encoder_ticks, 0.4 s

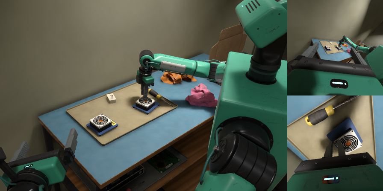R joints 23 58 -20 101 -118 101 154, 524 -475 61, 0 -1 -100, -72 70 -1, 17. L joints 23 39 25 113 -64 85 -13, 499 350 415, 35 -93 -7, -88 -35 33, 110. Torso joints 645. Base. Camera 163 742 853, 24 -81 -53, -95 -32 5
2308,2707,1817,3199,700,3193,3806,17,2312,2493,2332,3331,1318,3018,1896,110,645,0,0,2048

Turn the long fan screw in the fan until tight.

2343,2752,1746,3200,742,3146,3325,17,2313,2493,2332,3331,1318,3018,1896,110,645,0,0,2048
